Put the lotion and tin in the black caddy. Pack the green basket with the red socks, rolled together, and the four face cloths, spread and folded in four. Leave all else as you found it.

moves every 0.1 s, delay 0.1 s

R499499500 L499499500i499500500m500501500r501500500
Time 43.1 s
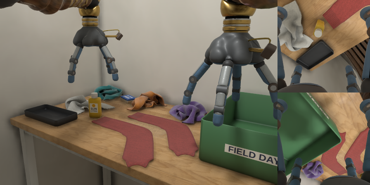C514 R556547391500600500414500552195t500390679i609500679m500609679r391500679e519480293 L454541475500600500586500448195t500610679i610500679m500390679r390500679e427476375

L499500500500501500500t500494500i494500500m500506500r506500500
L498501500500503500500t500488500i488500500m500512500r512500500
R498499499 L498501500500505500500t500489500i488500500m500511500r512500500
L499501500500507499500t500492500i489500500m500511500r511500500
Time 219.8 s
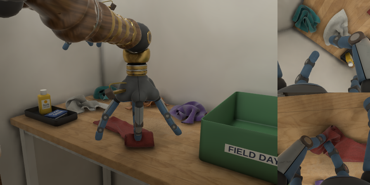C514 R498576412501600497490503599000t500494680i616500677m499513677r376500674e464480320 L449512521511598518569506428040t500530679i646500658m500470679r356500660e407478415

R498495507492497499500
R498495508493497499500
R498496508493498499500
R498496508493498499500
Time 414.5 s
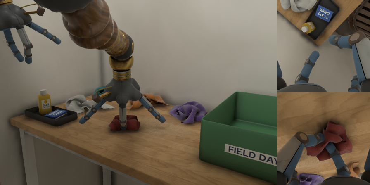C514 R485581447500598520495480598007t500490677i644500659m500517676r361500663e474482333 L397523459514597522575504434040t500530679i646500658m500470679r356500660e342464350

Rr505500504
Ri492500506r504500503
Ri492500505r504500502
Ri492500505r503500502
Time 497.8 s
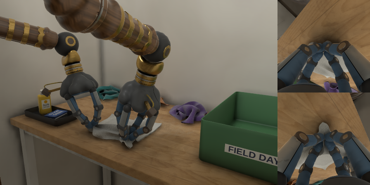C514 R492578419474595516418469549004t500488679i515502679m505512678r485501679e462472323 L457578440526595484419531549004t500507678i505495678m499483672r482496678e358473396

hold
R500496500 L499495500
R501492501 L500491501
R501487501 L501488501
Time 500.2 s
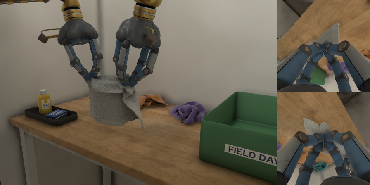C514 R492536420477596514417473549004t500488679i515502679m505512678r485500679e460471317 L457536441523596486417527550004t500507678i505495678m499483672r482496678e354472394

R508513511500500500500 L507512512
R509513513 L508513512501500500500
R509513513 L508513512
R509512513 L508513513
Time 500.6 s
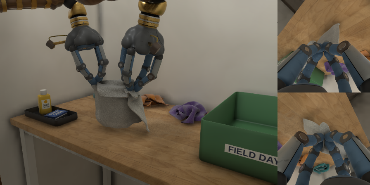C514 R496542426478597514417474549004t500488679i515502679m505512678r485500679e465473322 L461541447522596486417526550004t500507678i505495678m499483672r482496678e360473396

R509512513 L507513513
R509512513 L508512513
R509513513 L508512513
R509513513 L508512514
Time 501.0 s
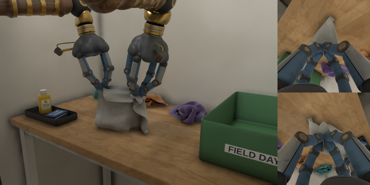C514 R500547433478597514417474549004t500488679i515502679m505512678r485500679e470474328 L465547454522596486417526550004t500507678i505495678m499483672r482496678e366474399

R509512513 L507512514
R508512513 L508512513
R508512514 L508512513
R509512514 L508512514
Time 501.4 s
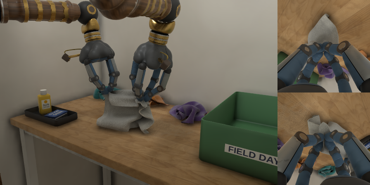C514 R503553438478597513417474550004t500488679i515502679m505512678r485500679e475475334 L468553459522596486417526550004t500507678i505495678m499483672r482496678e374475402

R509511514 L508512514
R509512514 L508512514
R508512513 L508511513
R508510512 L507510512
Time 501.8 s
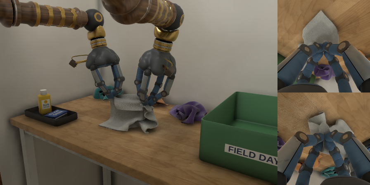C514 R508559446478597514417474550004t500488679i515502679m505512678r485500679e481475341 L473559467522596486417526550004t500507678i505495678m499483672r482496678e382475405

R507509511 L506509511
R505507508 L504506509
R503504505 L502504506
R501501502 L501502502
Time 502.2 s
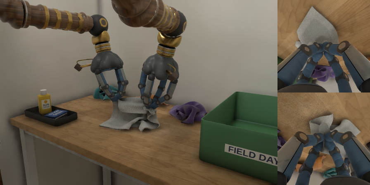C514 R511563450478597514417474549004t500488679i515502679m505512678r485500679e485475346 L476563471522596486417526550004t500507678i505495678m499483672r482496678e388474408

L500500500
hold
hold
hold
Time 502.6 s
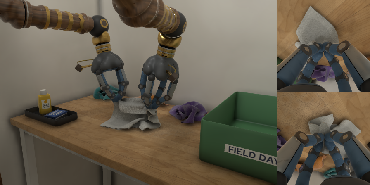C514 R511563451478597514417474549004t500488679i515502679m505512678r485500679e486475347 L476564472522597486417526550004t500507678i505495678m499483672r482496678e389474408

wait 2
R501496500 L500495500
R501491501 L500491502
R502486502 L501487503
R503483504 L501484504
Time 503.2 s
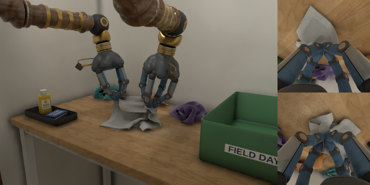C514 R511562451478597514417474549004t500488679i515502679m505512678r485500679e486475347 L476562472522597487417526550004t500507678i505495678m499483672r482496678e389474408

R503481504 L501481505
R504479505 L502479506
R504478505 L502479506
R504478505 L502479506
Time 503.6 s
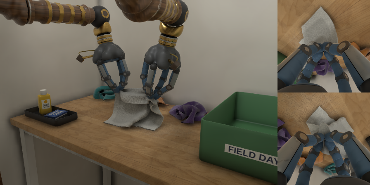C514 R513554453478597514417474549004t500488679i515502679m505512678r485500679e487474348 L478554475523596487417526550004t500507678i505495678m499483672r482496678e390474409

R505479506 L503479507
R505478507 L504479508
R505479507 L504480508r532504478
R505479508 L504480508
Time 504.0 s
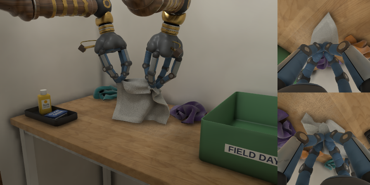C514 R515544456478597514417474549004t500488679i515502679m505512678r485500679e489474350 L479545478523596487417526550004t500507677i505494678m499483672r482496678e392474410

R505479508 L504480508
R505481507 L504481507
R503490504 L503490505
R502500502 L501501502
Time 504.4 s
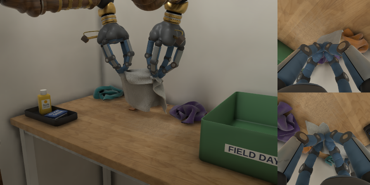C514 R517536460478597514417474549004t500488679i515502679m505512678r485500679e492473354 L481536482522596487417526550004t500507677i505494678m499483672r482496678e396473413

R499510498 L498511498
R497516495 L496517495
R494518490 L493518491
R493516487 L492516487
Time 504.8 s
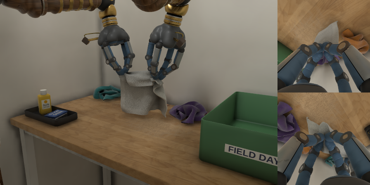C514 R517540460478597514417474549004t500488679i515502679m505512678r485500679e491473354 L481540481522597486417526550004t500507677i505494678m499483672r482496678e396473413

R492515485 L490515485
R491515485 L490515485
R491515485 L490516485
R491515485 L491516485
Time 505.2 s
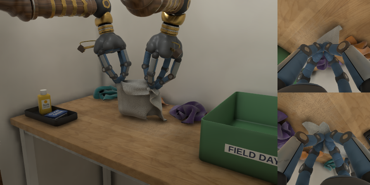C514 R513547454478596514417474549004t500488678i515502679m505512678r485500679e487474349 L478547476522597486417526550004t500507677i505494678m499483672r482496678e390474409

R492515485 L490516484
R491515484 L491515485
R491514484 L490514484
R491513484 L490514484
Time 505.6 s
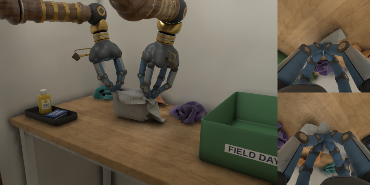C514 R510553449478597514417474549004t500488678i515502679m505512678r485500679e483475343 L475553470522597486417526550004t500507677i505494678m499483672r482496678e384475406

R491513484 L489514483
R490513483 L489513483
R490512483 L489513483
R491512484 L490513484
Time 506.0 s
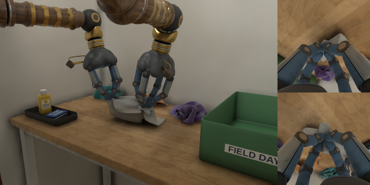C514 R506559442478596514417474549004t500488678i515502679m505512678r485500679e478475337 L470559463522597486417526550004t500507677i505494678m499483672r482496678e378475403

R491513484 L490514483e485499498
R490513483 L490513483
R490511483 L489512483
R490509483 L488511482
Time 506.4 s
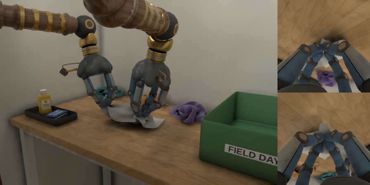C514 R501566434478597514417474549004t500488678i515502679m505512678r485500679e474475332 L466566455522597486417526550004t500507677i505494678m499483672r482496678e371475401

R489507482e486498489 L487509481
R488506480 L488507480
R489506480 L488507480
R489506481 L487507480
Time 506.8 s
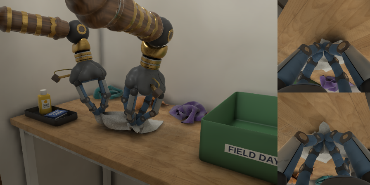C514 R496570426478596514417474549004t500488678i515502679m505512678r485500679e468474326 L461570448522597487417526550004t500507677i505494678m499483672r482496678e364474398

R490506482 L488506481
R491507483 L489507482
R494509489 L493510489
R497511495 L497512496
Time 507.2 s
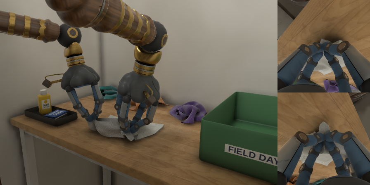C514 R492573418478597514417474549004t500488678i515502679m505512678r485500679e463472320 L456573440522597487417526550004t500507677i505494678m499483672r482496678e357473396

R501510500 L500511499
R502507502 L501508501
R501504501 L500505501
hold
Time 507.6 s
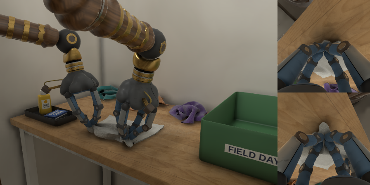C514 R492577418478597514417474549004t500488678i515502679m505512678r486500679e464472321 L456577439522597486417526550004t500507677i505494678m499483672r482496678e358473396

hold
hold
hold
Rt500522485i467498476m496470478r533500476 Lt500480486i468504476m501516490r532504479
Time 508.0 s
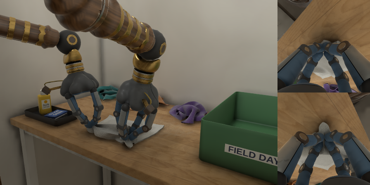C514 R491578418478597514417474549004t500488678i515502679m505512678r486500679e464472321 L456578439522597486417526550004t500507677i505494678m499483672r482496678e358473396

R501499500t500513490i477498484m496480486r523500484 Lt500490492i480504485m501510495r522504486
Rt500496497i498498495m496501496r502500495 L499499500t500509499i505504497m501497502r503504496
Rt500484500i513498500m496516501r487500499 Lt500518501i522504500m501488506r490504500
Rt500482502i516498501m496518502r485500500 Lt500520502i523504502m500486507r488503501
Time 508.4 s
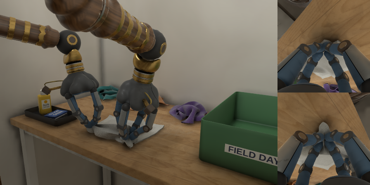C514 R492578418478597514417474549005t500488678i515502678m505512677r485500679e464472321 L456578440522597486417526550005t500508677i505495678m499483672r482496678e358473396

Rt500484502i516499502m495518503r485500501 Lt500519502i520503502m500488505r487502502
Rt500495501i507500501m498508501r493500501 Lt500508501i509502501m500496502r494500501
Ri501500500m499501500r499500500 Lt500501500r499500500
Rt500501500r501500500 Lt500499500i499500500m500501500
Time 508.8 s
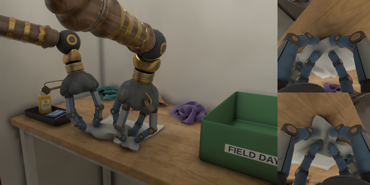C514 R492578418478597514417474550043t500469679i531500678m500531679r470500678e464472321 L456578440522597486417526550041t500531679i528500678m500470679r470500679e358473396

R501499499t500505497i493500497m500492497r507500497 Lt500496498i494500498m500506497r506500498
Rt500509496i488500495m500487495r512500495 L499499500t500494498i491500497m500509496r509500497
R501499499i489500495r511500495 L499499501t500495498i493500497m500507497r507500497
R501499499 L499499501i497500499m500503499
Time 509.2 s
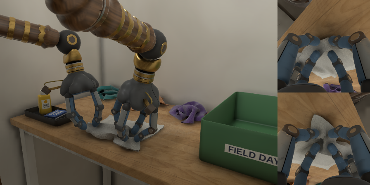C514 R492578418478597514417474550035t500472677i527500677m500527677r473500677e464472321 L456577440522597486417526550036t500529678i526500678m500473678r472500678e358473396

R501499499t500501500i499500500m500499500r501500500 L499499500t500500501i501500501m500500501r499500501
R501499500t500498501i503500502m500503501r497500502 L499499500t500502501i503500501m500498501r497500501
Rt500497502i505500503m500505502r495500503 Lt500502501i503500502m500497502r497500502
R500499499t500497502i505500503m500505503r495500503
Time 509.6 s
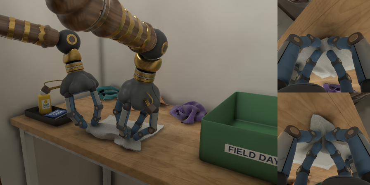C514 R493577418478597514417474550023t500477676i520500674m500520675r480500674e464472321 L456577440522597486417526550029t500526677i523500677m500477677r476500677e358473396

Ri504500502m500504502r496500502
Rt500495502i507500503m500506503r494500503 Lt500501501r499500501
Li501500501m500499501
L499499499t500501501m500498501r498500501
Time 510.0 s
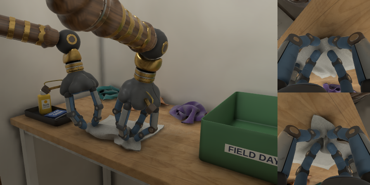C514 R493577418478597514417474550031t500474677i525500677m500525677r475500677e464472321 L456577440522597486417526550033t500527678i525500678m500475678r474500678e358473396

R500497499 L499495500t500515504i516500504m500484504r485500504
R501494499m500501500r499500500 L498491500500500501500t500545505i546500505m500453505r454500505
R501491498499500499500 L497486500501500502500t500559501i561500502m500440502r438500501
R501488497 L496482501502500502500t500546498i557500496m500444496r450500498
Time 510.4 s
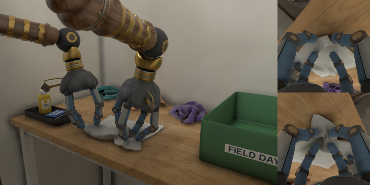C514 R493576418478597514417474550039t500470679i530500679m500529679r471500679e464472321 L455575441522597486417526550071t500547683i543500683m500456683r456500683e358473396

R501486498499500498500 L494479502502499502500t500532495r467500495
R501485499499500498500 L492477503502499503500m500484496r484500496
R501485501498500498500 L490478503503498503500t500508498
R500486503498500497500 L487479503503498502500
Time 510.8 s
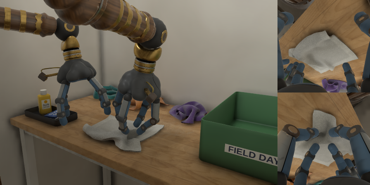C514 R494571417480597513417477550039t500470679i530500679m500529679r470500679e463472319 L453567442519598489416522550174t500598680i596500680m500404680r405500681e354472395

R499486505498500497500 L485480504503497502500
R498487506498500497500 L484481505504496503500t500498500
R498487507498500496500 L484481504504496503500
R497488508498500496500 L484481504504497502500
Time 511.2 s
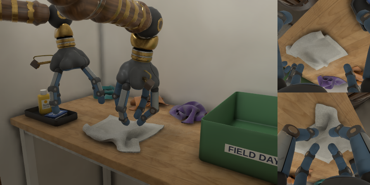C514 R494565419485598510416482551040t500470679i530500679m500529679r470500679e463472320 L447558444516599495413516547181t500602679i599500679m500401679r400500679e348470393

R497488510497500496500 L484481504504497502500
R497489511497500496500 L483481504504496502500
R496489512497500496500 L483481504504496502500
R496489511497500496500 L484481505505496503500
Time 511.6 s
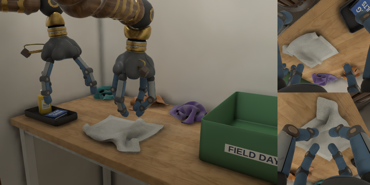C514 R493559424492600506415490552040t500470679i530500679m500529679r470500679e466473323 L438548447512599503410510542180t500600679i599500679m500401679r400500679e342468390

R496490511498499496500 L485482504504497503500
R496491509498499496500 L487484503503497502500
R498492507498500497500 L489488502503498502500
R498494504499500498500 L493491502502499501500
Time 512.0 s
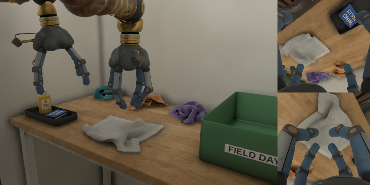C514 R491555429498600502414498551040t500470679i530500679m500529679r470500679e469474327 L431540449509599509407505538180t500600679i599500679m500401679r400500679e337466387

R499498502 L497495501501499501500
R500499500
L500500498
hold
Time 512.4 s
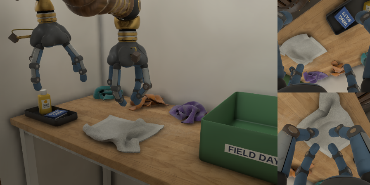C514 R491553431500600500414500551040t500470679i530500679m500529679r470500679e470474329 L429538450507599511407503536180t500600679i599500679m500401679r400500679e336466387

hold
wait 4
Rt500497501i505500502m500503501r495500502 L501499498
Rt500479506i525500507m500521506r475500507
Rt500457507i571500503m500549507r429500503
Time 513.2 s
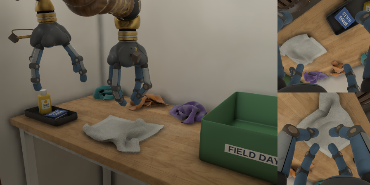C514 R491553431500600501414500551041t500470679i531500679m500530679r469500679e470474329 L430538450507599511407502536180t500600679i599500679m500401679r400500679e336466387

Rt500439501i593500487m500567500r407500487
Rt500449496i584500473m500558494r416500473
Rt500466493
Rt500482495m500515495
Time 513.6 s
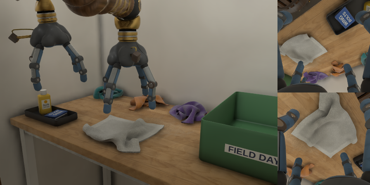C514 R491553431500600501414500551168t500407684i623500674m500595684r378500674e470474329 L430538450507599511407502536180t500600679i599500679m500401679r400500679e336466387

Rt500490497i509500493r491500492
Rr495500496
Rt500503500m500499500
R500501501t500514500m500493500
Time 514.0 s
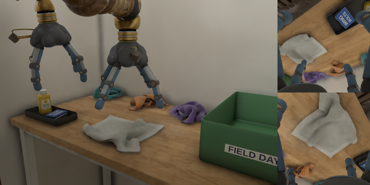C514 R491553431500600501414500551195t500388679i645500658m500609679r355500658e470474329 L430538450507599511407502536180t500600679i599500679m500401679r400500679e336466387

R501503503m500488500
R501504505t500510500m500489500
R501506508t500506500m500489500
R501508509t500505500m500489500
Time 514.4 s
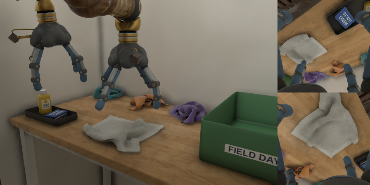C514 R491554432500600501414500551175t500403679i646500658m500598679r354500657e471474330 L430538450507599511407502536180t500600679i599500679m500401679r400500679e336466387

R501508510500499500500t500505500m500489500
R500508511t500506500m500489500
R500509512t500507500m500489500
R501509512t500508500m500488500
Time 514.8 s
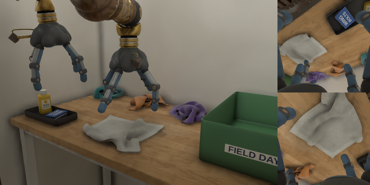C514 R492558437500600500414500551155t500410679i646500658m500584679r354500657e475475335 L430538450507599511407502536180t500600679i599500679m500401679r400500679e336466387

R501509511t500508500m500488500
R501509511501499500500t500508500m500488500
R501509511t500508500m500488500
R501508511t500508500m500488500
